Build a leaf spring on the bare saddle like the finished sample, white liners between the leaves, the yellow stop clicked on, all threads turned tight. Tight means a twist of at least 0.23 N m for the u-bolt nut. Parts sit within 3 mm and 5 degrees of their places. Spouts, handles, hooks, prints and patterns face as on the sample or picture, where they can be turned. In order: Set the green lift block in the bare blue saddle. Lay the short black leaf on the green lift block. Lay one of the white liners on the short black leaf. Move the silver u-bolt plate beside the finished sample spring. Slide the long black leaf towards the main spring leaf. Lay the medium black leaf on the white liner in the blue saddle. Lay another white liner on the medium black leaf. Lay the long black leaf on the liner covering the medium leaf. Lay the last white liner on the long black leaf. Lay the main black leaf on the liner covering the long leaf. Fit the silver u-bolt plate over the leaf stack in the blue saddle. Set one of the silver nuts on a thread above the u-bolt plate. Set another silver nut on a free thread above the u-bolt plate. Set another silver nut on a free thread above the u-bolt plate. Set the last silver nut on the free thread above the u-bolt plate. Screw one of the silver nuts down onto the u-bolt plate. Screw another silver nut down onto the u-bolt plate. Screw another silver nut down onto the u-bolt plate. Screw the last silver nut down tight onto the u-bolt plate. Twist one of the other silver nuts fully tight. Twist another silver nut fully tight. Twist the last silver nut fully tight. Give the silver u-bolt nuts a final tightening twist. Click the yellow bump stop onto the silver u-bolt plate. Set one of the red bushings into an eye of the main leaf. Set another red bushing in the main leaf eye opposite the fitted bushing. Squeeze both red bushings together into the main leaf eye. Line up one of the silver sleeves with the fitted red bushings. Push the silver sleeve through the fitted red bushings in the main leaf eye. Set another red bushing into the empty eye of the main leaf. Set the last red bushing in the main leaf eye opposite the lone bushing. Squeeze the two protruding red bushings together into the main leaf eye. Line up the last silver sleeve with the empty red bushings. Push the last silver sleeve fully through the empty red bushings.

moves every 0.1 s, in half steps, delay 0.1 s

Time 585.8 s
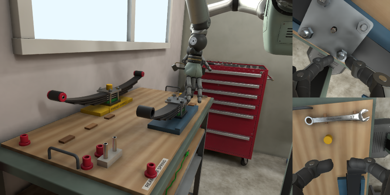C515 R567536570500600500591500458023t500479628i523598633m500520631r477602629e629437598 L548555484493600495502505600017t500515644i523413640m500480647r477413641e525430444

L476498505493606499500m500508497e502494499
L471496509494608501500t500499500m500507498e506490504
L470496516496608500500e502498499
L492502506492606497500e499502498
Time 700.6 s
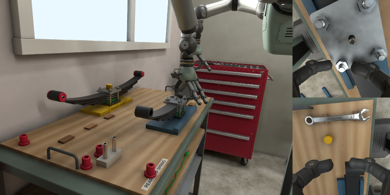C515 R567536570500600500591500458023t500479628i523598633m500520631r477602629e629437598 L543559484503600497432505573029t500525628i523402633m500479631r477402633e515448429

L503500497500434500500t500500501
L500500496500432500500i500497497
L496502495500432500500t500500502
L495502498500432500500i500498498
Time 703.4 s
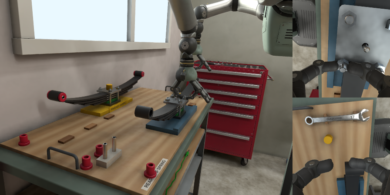C515 R567536570500600500591500458023t500479628i523598633m500520631r477602629e629437598 L544559484504600498408505539012t500517628i523401632m500488630r477400631e514451426

L501500497500510500500t500479487i500506505m500531475r500506505
L501500497500524500500i500506505m500531474r500506505
L501500497500534500500i500507505r500507505
L501500497500538500500i500507504r500506504
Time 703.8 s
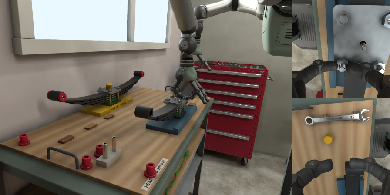C515 R567536570500600500591500458023t500479628i523598633m500520631r477602629e629437598 L543559484504600498415505552011t500517628i523408638m500488630r477408638e514451427

L501500497500538500500t500479486i500506504m500532473
L501500497500538500500i500506504r500504502e504488514
L501502497500532500500i500507504r500505503
Lt500479485i500503502r500505503
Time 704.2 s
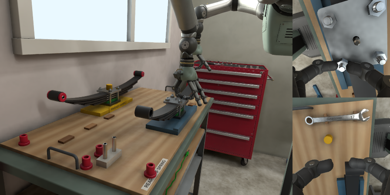C515 R567536570500600500591500458023t500479628i523598633m500520631r477602629e628436598 L543559484503600497430505572012t500516629i523416643m500487631r477414641e515448429

Lm500532473r500505502
Li500501500r500503501
Li500499499r500503501
L500502496500508500500i500500499r500504502
L500502496500518500500i500502501
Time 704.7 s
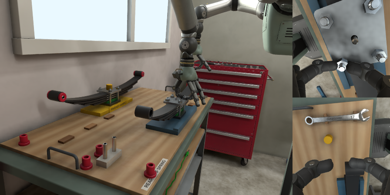C515 R567536570500600500591500458023t500479628i523598633m500520631r477602629e628437598 L543559484503600497432505573012t500517629i523417643m500487631r477419644e515448429

L500502496500524500500
L500502496500526500500i500504502
L500502496500520500500
L500502496500512500500
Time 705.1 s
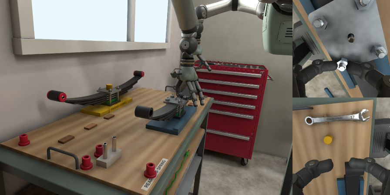C515 R567536570500600500591500458023t500479628i523598633m500520631r477602629e628436598 L544559484503600496443505582012t500517629i523420644m500487631r477422645e515447430

hold
hold
L500502496498512501500
L500502496498522501500
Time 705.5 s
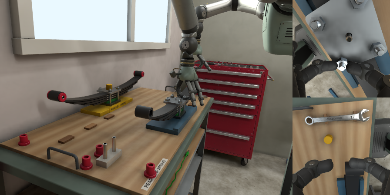C515 R567536570500600500591500458023t500479628i523598633m500520631r477602629e628436598 L544559484503600496446505584012t500517629i523421645m500487631r477422645e515447430

L500502496500526500500
L497502495500524500500
L498502496500514500500
L498502496500506500500
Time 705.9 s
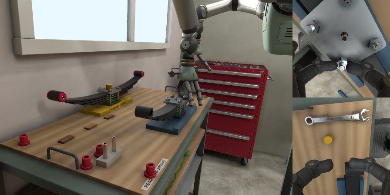C515 R567536570500600500591500458023t500479628i523598633m500520631r477602629e628436598 L544559484502600495460505591013t500517629i523421645m500487631r477422645e516446431

hold
hold
L498502496500514500500
L498502496500528500500
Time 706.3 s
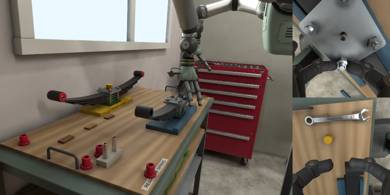C515 R567536570500600500591500458023t500479628i523598633m500520631r477602629e628436598 L544559484502600495462505592013t500517629i523421645m500487631r477422645e516446432

L497502495500532500500
L498502496500530500500
L498502496501520502500
hold
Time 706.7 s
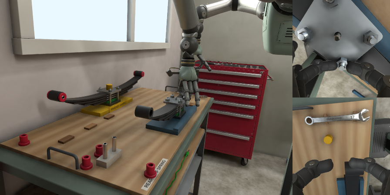C515 R567536570500600500591500458023t500479628i523598633m500520631r477602629e628436598 L544559484501600495481505598013t500517629i523421645m500487631r477422645e516445432

hold
Lt500483489i500501500m500527480
Lt500494497m500511495
Lt500501500i500499500m500501500
Li500499500m500499500
Lt500501500
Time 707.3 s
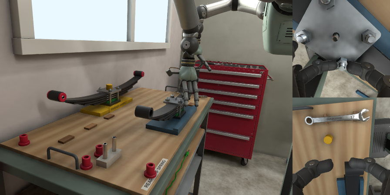C515 R567536570500600500591500458023t500479628i523598633m500520631r477602629e628437598 L543559483501600495483505598014t500518629i523421645m500486632r477422645e516445433

Lt500501500m500499500
Lt500504500m500497500
Lt500507500i500492496m500492499r500492496
Lt500507500i500486492m500492499r500486492
L501500497t500506501i500486492r500483489
